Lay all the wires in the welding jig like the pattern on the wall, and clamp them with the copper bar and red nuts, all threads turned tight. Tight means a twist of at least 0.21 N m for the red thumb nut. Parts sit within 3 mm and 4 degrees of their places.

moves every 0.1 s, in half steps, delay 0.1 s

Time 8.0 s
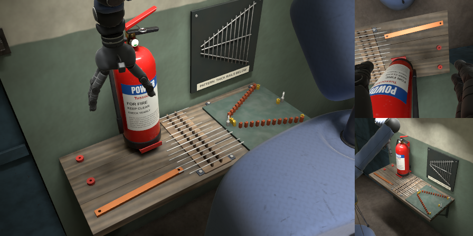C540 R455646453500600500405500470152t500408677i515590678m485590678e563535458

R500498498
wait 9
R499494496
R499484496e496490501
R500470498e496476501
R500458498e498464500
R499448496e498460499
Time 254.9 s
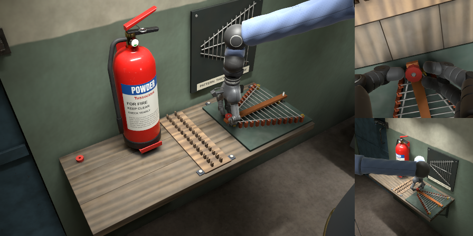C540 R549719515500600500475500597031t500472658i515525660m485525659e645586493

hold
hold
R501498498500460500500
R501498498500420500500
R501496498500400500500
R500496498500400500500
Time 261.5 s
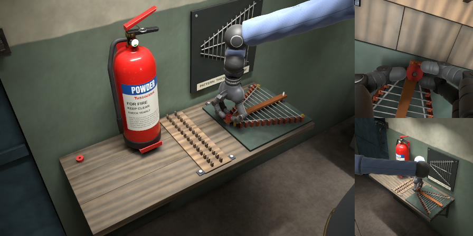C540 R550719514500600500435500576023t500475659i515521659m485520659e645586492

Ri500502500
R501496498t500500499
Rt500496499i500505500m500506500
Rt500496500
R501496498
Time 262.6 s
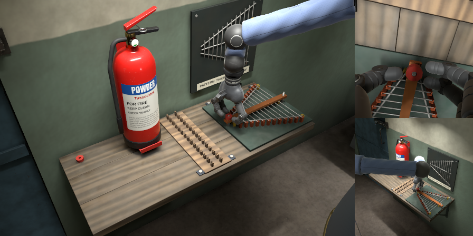C540 R550719515501600500438500578038t500469659i515529660m485529660e645586492

R499464496
R483462480502494500500
R460468454503488497500
R438478433507480496500
R426488419507474494500
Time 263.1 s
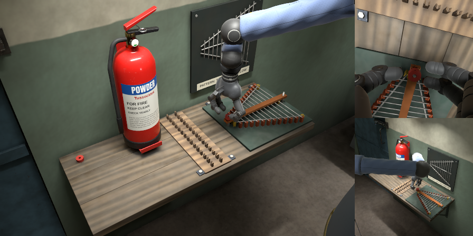C540 R545711509501600502434499575038t500469659i515529660m485529660e644585493

R423494414509468494500e419532516
R421498413511466493500
R421500415511464493500
R421506415511462493500
R420506417509462496500
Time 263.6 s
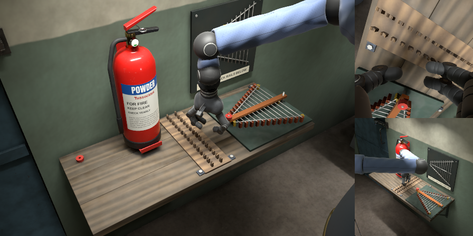C540 R524711488504599511414498552038t500469659i515529660m485529660e624594496

R418506419509462496500e395530501
R417506422509462496500e388518499
R411508425509462496500e382504496
R407510432507464496500e374486492
R401508440505462495500e367466488
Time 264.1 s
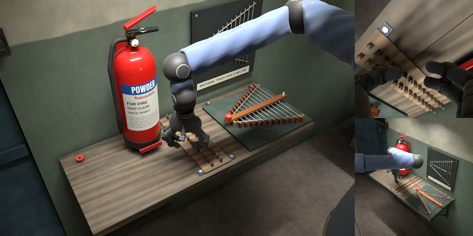C540 R502714468502598521402498519038t500469659i515529660m485529660e595601496

R399508451503462495500e365454480
R395506460502464493500e368446475
R393506467500464494500e368438467
R390506474500464494500e372440460
R390506480500464494500e390468457
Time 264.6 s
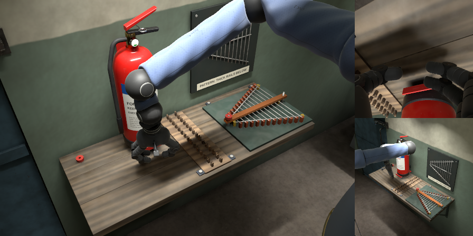C540 R477717458501597523401504489038t500469659i515529660m485529660e559588490

R389506484499462494500e404492456
R390510490498462492500e415504457
R389510495497462495500e419508454
R389506501497464495500e429510456
R391506509495462495500e436522456
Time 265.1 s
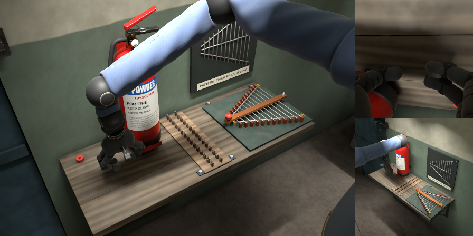C540 R445720455500598522412511453038t500469659i515529660m485529660e532583478

R393510518495462497500e437530456
R396512528493464498500e439528453
R396510536492466500500e440522451
R398510544490466500500e439524445
R411512547490472502500e443530446
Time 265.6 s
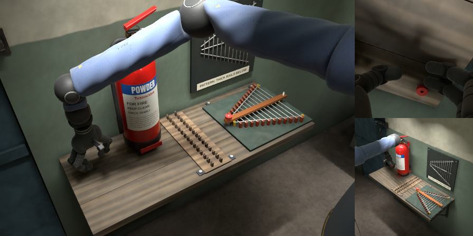C540 R416724462499599514432510427038t500469659i515529660m485529660e515588465

R425512546490478502500e449534445
R452508531493486504500e466530461
R481500513e483520482
R500496502e497506495
Re499506496
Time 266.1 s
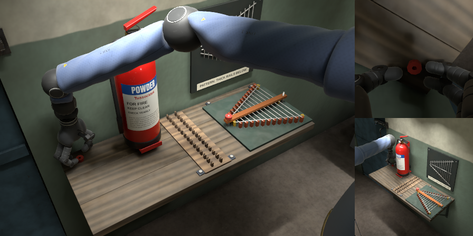C540 R402726470496600507444504418038t500469659i515529660m485529660e505592455

hold
hold
R501510498
R501522498502500500500
R501524498
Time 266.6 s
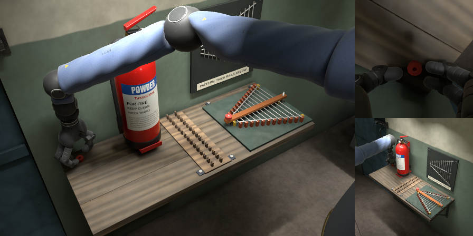C540 R402727470496600507443504418038t500469659i515529660m485529660e505592455

R501518498
R501510498
R501504498
Ri500501501
Rt500505500i500497501m500496500
Rt500506500i500496501
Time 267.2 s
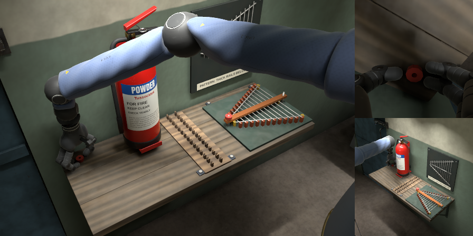C540 R402732470496600508443504418038t500469659i515529659m485529660e504596454

Rm500496500
Rt500503500i500496501m500496501
Rt500502500i500496501m500496501
Rt500502500i500496501m500495500
Rt500503500i500496501m500495500
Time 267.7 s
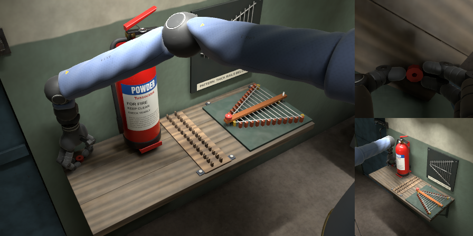C540 R402732470496600508443504418026t500475659i515524659m485524660e504596454

Rt500503500i500496501m500495500
Rt500499500i500500501m500499500
Rt500504497i500497498m500496497
Rt500510494i500493496m500492495
Rt500514492i500490495m500489494
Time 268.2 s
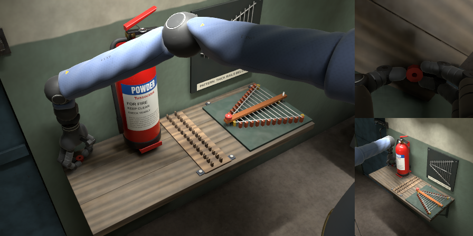C540 R402732470496600508443504418021t500476658i515520659m485519660e504596454

Rt500512494
Rt500512495i500489496m500489496
hold
hold
Rm500489495
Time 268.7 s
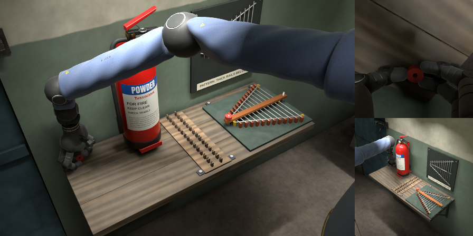C540 R402732470496600508443504418018t500479657i515520659m485518660e504596454

R501496498
R501490498
R501482498
R501470498
R505464495
R527462483503496497500
R554466470507492496500
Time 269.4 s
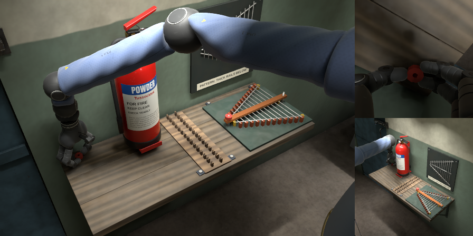C540 R402727470495600508443504418018t500479657i515520659m485518660e505593455

R576468458509488494500
R591472453513484493500e538464538
R599476449515480492500e537462534
R602480448517476492500
R608484453517474492500
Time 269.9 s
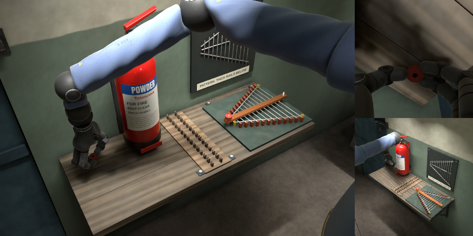C540 R422720460498598518454515412018t500479657i515519659m485518660e516582467

R609486456517470492500e531472523
R611486464517468492500e531474523
R612488470517468494500e535478524
R616488486516466496500e549482533
R619492497514464497500e568486541
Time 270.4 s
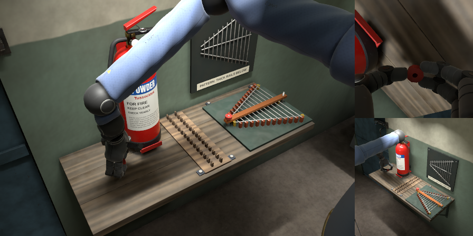C540 R447716451497595531477529407018t500479657i515519659m485518660e527574475

R615490515510464498500e586486549
R612490526508464498500e606490554
R608492537506464499500e632492558
R601490543502464500500e644492557
R594492545502464500500e646488548
